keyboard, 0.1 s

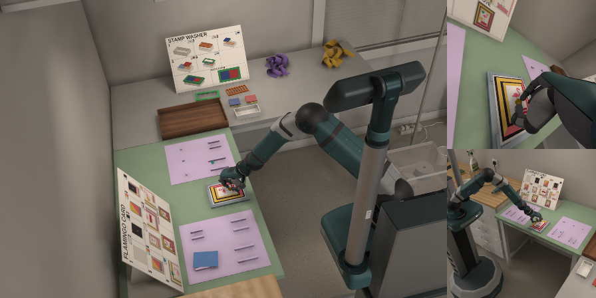R -86 1326 1229, 0 100 3, -84 -2 54, 5, tips 18 32 107, 18 60 108, 6 44 69. Base. Camera 1360, -6 67 74, 100 9 0

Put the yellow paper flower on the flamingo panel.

> f3 x4
